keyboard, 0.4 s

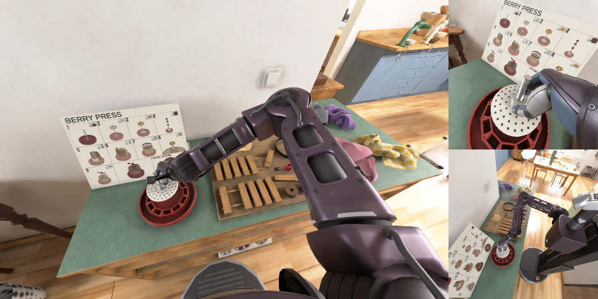R -216 451 263, -39 89 -21, -48 0 88, 22, tips 12 19 105, 19 54 106, 5 55 105, -9 36 47, -18 35 43. Base. Camera 1382, 0 74 68, 100 0 0

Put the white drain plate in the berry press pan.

> f58 q1 x15
